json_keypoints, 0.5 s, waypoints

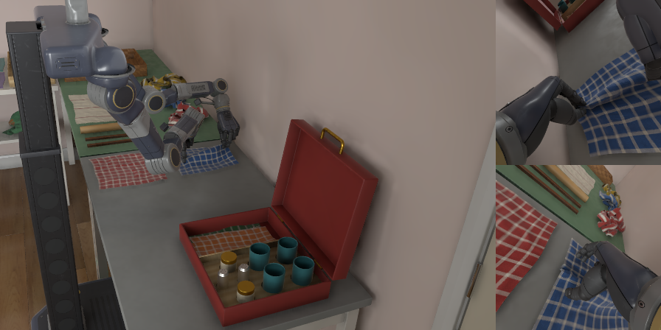R 397 209 33, 0 2 -100, 6 100 2, 70, tips 15 4 124, 24 91 125, 6 89 125, -10 40 66, -22 39 60. L 579 203 53, 0 0 -100, -8 100 0, 0, tips 17 -38 124, 24 -49 125, 8 -48 125, -10 -43 56, -22 -41 51. Base. Camera -107 -1526 952, 37 80 -47, 92 -39 5
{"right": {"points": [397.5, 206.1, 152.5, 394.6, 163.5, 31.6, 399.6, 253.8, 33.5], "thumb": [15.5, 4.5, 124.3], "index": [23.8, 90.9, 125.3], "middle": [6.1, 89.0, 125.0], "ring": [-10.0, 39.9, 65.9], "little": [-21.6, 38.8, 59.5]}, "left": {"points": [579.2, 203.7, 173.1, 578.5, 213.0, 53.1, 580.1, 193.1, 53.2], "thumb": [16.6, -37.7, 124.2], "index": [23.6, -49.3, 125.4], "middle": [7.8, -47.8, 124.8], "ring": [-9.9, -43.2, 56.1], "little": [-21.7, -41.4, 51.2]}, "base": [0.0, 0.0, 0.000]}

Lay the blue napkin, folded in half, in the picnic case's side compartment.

{"right": {"points": [397.4, 206.0, 152.8, 395.3, 177.7, 32.1, 398.8, 239.5, 33.5], "thumb": [14.9, 18.4, 124.5], "index": [23.9, 75.5, 125.2], "middle": [6.0, 73.7, 125.1], "ring": [-10.1, 40.2, 65.8], "little": [-21.4, 38.8, 59.6]}, "left": {"points": [579.2, 203.6, 173.1, 578.4, 213.0, 53.1, 580.0, 193.1, 53.2], "thumb": [16.9, -58.1, 116.1], "index": [20.1, -38.1, 120.5], "middle": [5.5, -40.3, 120.5], "ring": [-10.0, -43.5, 55.9], "little": [-21.2, -41.3, 51.3]}}
